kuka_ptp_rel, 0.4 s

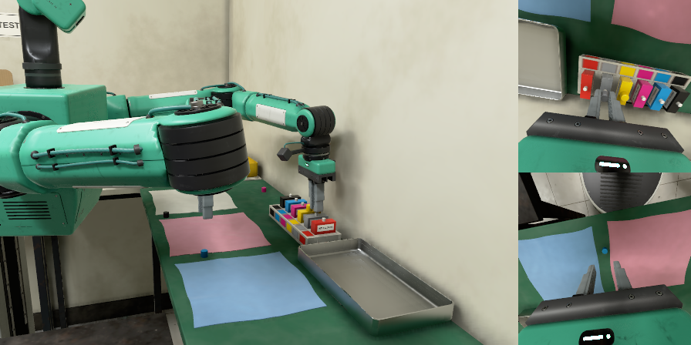R joints 100 36 -90 130 100 -89 81, 400 -99 111, 0 0 -100, -23 97 0, 34. L joints 97 11 -96 74 94 -86 75, 673 -11 87, 7 0 -100, -22 97 -2, 14. Torso joints 504. Base. Camera 409 -997 428, 12 96 -25, 99 -11 2

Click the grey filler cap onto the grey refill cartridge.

L: PTP_REL {A1 -0.12, A2 0.20, A3 -0.03, A4 0.34, A5 -0.12, A6 0.10, A7 0.15}
L: GRIP(0.0)
